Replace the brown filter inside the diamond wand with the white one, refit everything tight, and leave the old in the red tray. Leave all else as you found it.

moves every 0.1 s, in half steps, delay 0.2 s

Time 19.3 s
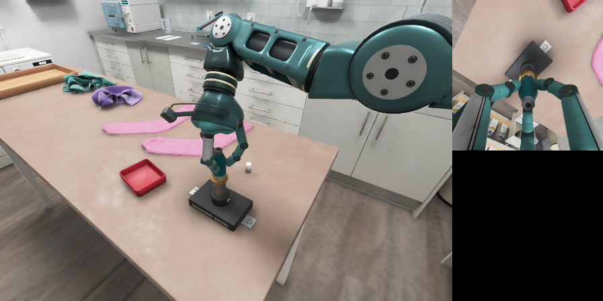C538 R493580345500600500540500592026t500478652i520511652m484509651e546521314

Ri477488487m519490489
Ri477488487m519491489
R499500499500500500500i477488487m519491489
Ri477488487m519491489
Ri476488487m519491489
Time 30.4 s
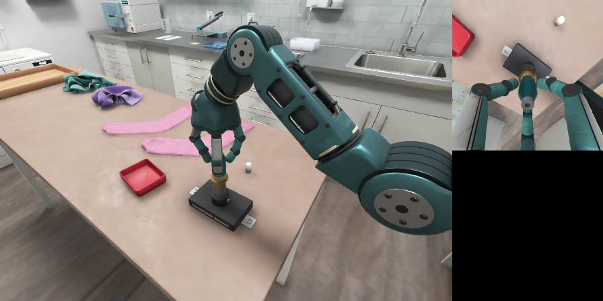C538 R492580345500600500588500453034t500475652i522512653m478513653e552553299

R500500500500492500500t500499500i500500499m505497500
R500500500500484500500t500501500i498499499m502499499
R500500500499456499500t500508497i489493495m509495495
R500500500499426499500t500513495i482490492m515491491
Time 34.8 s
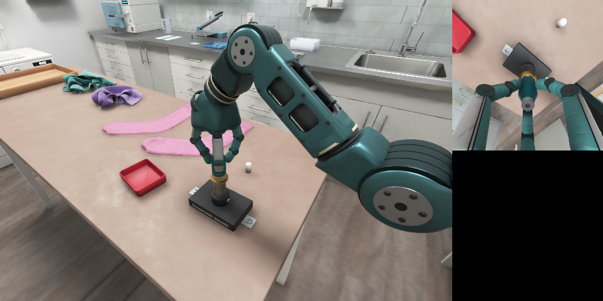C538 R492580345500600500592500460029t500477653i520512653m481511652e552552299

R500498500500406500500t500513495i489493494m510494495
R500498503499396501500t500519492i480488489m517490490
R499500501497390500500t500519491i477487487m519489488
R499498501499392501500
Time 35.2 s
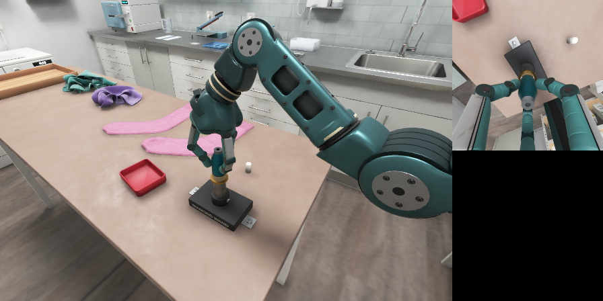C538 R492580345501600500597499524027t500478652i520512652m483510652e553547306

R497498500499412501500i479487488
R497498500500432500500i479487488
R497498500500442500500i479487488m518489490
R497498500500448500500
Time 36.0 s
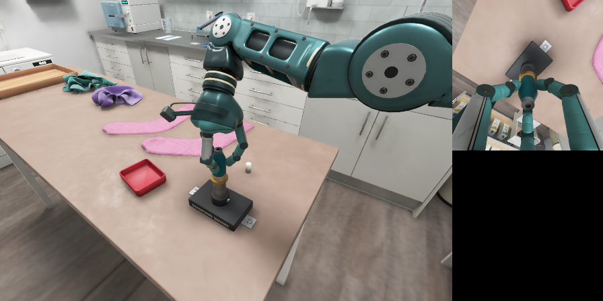C538 R493580345500600499541501591026t500479652i520511652m483510651e546520314

R497498497503504500500t500504498i495497498m504498498
R497498497503506500500t500499500i501500500m499500500
R497498497500508500500t500499500i501501500m499501500
R497498500500512500500t500498500i501501500m499501500
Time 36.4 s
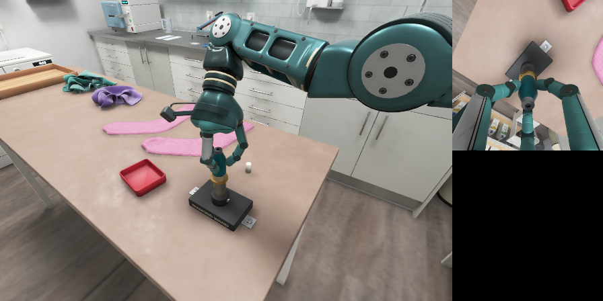C538 R493580345500600500542500591027t500478652i520512652m482510652e546523314

R499500501501520499500t500497500i501501500m499501500
R500500500501544499500t500495500i503502500m496502500
R500500500500570500500m496503500
R501502499500590500500i502501500
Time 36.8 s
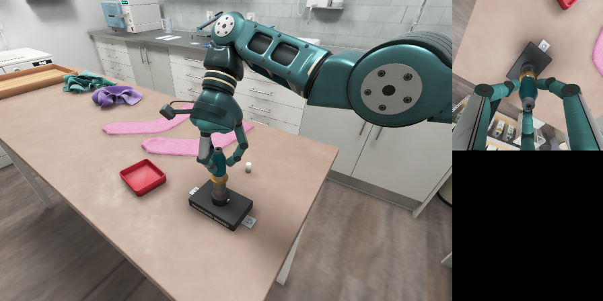C538 R492579345500600500553500585033t500475652i522513652m479512652e548530312

R501502499500604500500
R501500499500610500500
R499498499500610500500
R497500497501610499500
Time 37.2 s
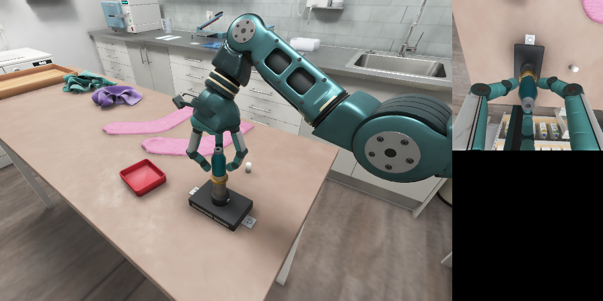C538 R493579345500600500598500520040t500472652i525514652m476514652e553547306

R499500499501602499500
R499500499501564501500
hold
hold
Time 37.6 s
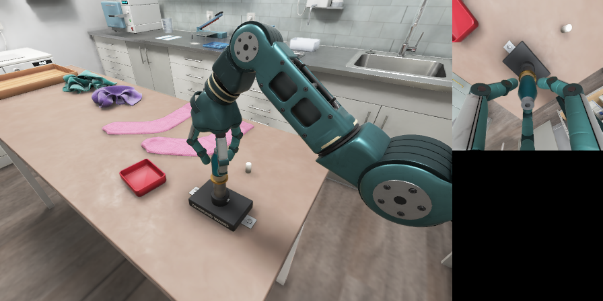C538 R492579345500600500588500453040t500472652i525514652m475514652e552553299

R501500501500500500500
hold
Rt500503500i498499500m502499500
R500500497499498499500t500505500i496498500m504498500
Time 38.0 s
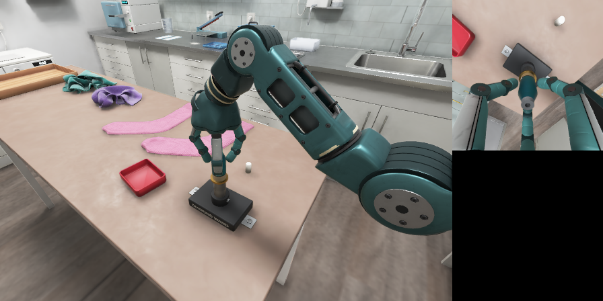C538 R492579345499600500588501452040t500472652i525514652m475514652e552553299

R500500497499494499500
R500500500500494500500t500505500i496498500m504498500
R501500501500494500500t500501500i496497500m504498500
R501500501500492500500i500500499m504498500
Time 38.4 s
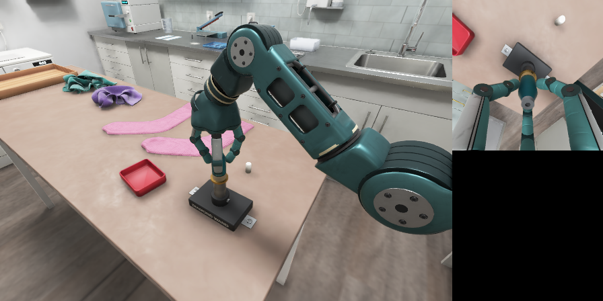C538 R492579344500600500589500454032t500476653i522512653m479512652e552553299

R500500500500486500500t500499500m504498500
R500500500500458500500t500502499i498499499m501500499
R500500500500428500500t500508497i490494496m507496496
R501500501500406500500t500513495i484491494m513492493
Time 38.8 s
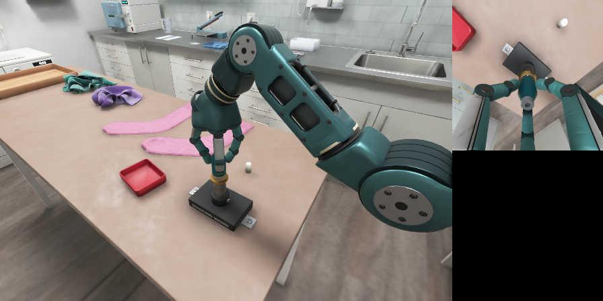C538 R492579344500600500595500470030t500476653i522512652m482510653e553552300

R501500501500394500500t500516493i480489490m518490490
R499498501500390500500t500517492i479488489m519489489
R499498501499394501500t500517492i479488488m519489489
R499498499499412501500
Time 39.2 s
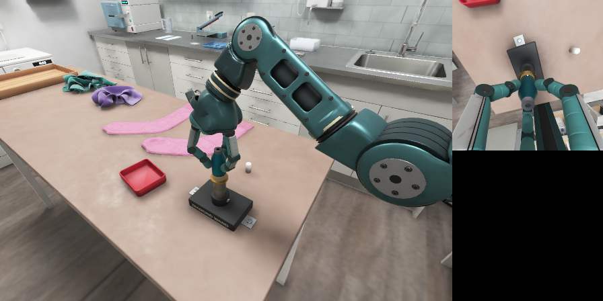C538 R492580345501600501590499544025t500478652i519511652m483510651e552543308

R499498499499432501500
R497498500500442500500
R497498500500450500500
R497498497500470500500
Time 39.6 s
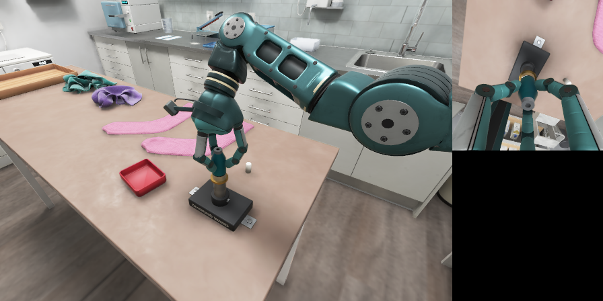C538 R493580345500600500557500582025t500478652i519511652m483510651e548528313

hold
hold
Rt500516493i479489489m518489490
Rt500508497i490494496m509495496
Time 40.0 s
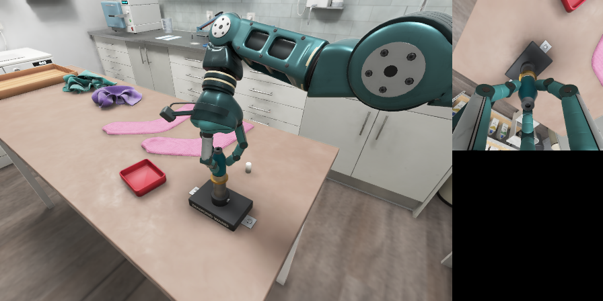C538 R493580345500600500540500591025t500479652i519511652m483510651e546520314

R497498497500504500500t500499500i499500500m500500501
R497498497500506500500i501500500m499500500
R497500497500508500500t500498500i501501500m499501500
R499502499501512499500t500498500i501501500m499501499
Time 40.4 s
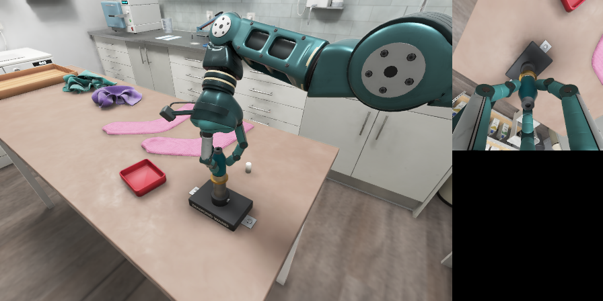C538 R492579345500600499542501591029t500477652i520512652m481511653e546521314

R500502500501520499500t500496500i502501499m498501499
R500500500500544500500i503502499m498501499
R500500500501570501500m498501499
R500500500503592500500i501500500
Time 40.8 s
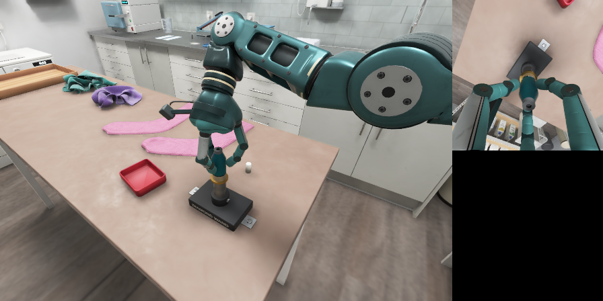C538 R492579345500600500564500577035t500473652i523513652m479512652e548530312

R501500499500604500500m498501500
R501500499500610500500t500499500i500500501m498501501
R500500497500610500500m498501501
R499500499500610500500m498501501
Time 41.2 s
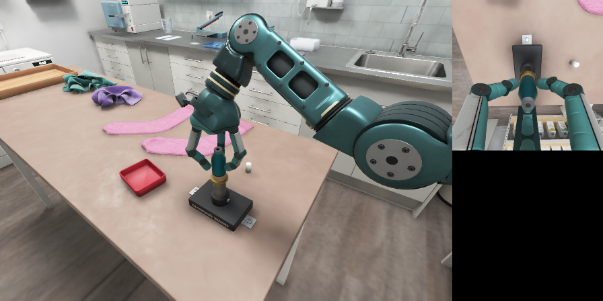C538 R492579345501600500598499520037t500473652i524514652m477513651e553547305

R499500499500602500500t500499500i501500500
R499500499501564501500
hold
hold
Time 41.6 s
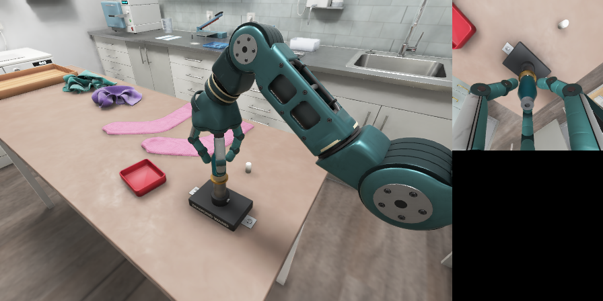C538 R492579345499600500588501452040t500472652i524514652m476514652e552553299

hold
R500500500
Rt500502500i498499500m502499500
Rt500504500i496498500m504498500
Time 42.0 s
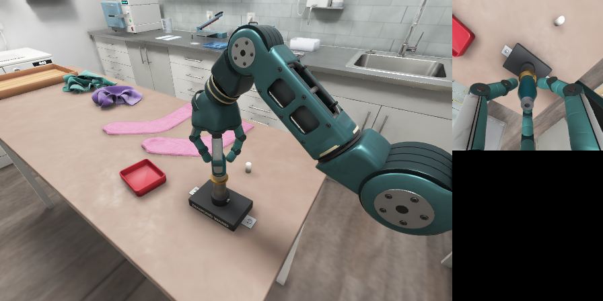C538 R492579345500600500588500452040t500472652i525514652m476514652e552553299

R500500500499496499500
R500500500499494499500t500504500i496498500m504498500
R501500501500494500500t500504500i496498500m504498500
R500500500501492501500t500504500i496498500m504498500
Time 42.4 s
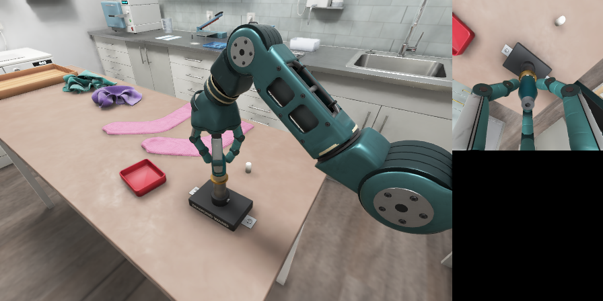C538 R492579345500600500589499455031t500476652i521512652m480512652e552552299

R500500500500486500500t500499500i501500500m504498500
R500500500500458500500t500503499i496498498m503498499
R500500500500428500500t500509496i487493494m511494494
R500500500500406500500t500516493i480488489m517490490
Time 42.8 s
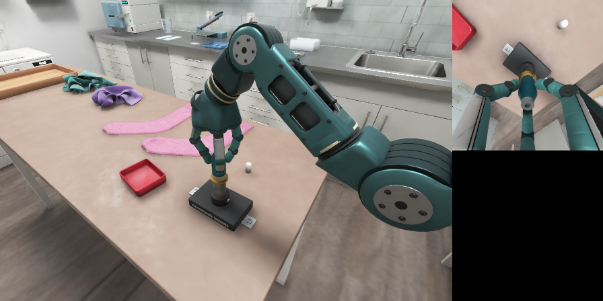C538 R492579345500600500597500477028t500477652i520512653m482510653e553552300

R500500500499394499500i481489490m516491491
R500498500499390499500t500515493i480488489m517490490
R500498500499394501500t500517493i478487488m519489489
R499498499499412501500
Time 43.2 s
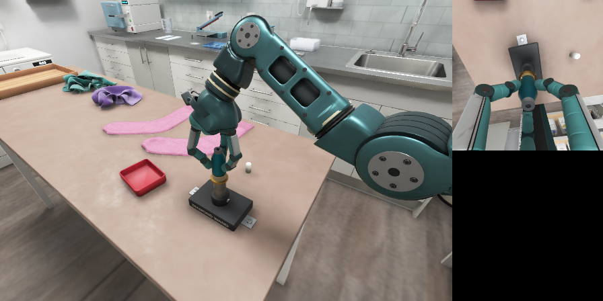C538 R492580345501600500585499552026t500478652i519511652m483510652e552543308

R499498499499432501500t500516493
R497498500499444501500t500513494i481489490m516491491
R499498499500450500500t500515493i479488489m518490490
R499498499500468500500t500516493i479487488m520489489
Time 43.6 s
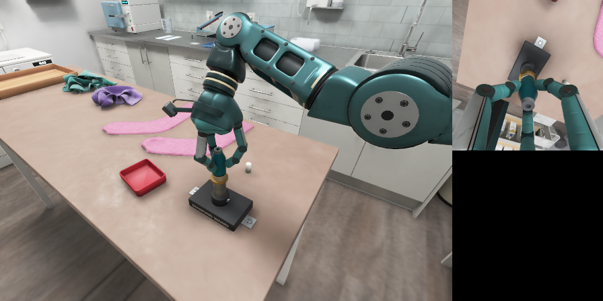C538 R492580345500600500553500585025t500479652i519511652m483510652e547528313

hold
Ri478487488
hold
Rt500512494i483490491m515492492
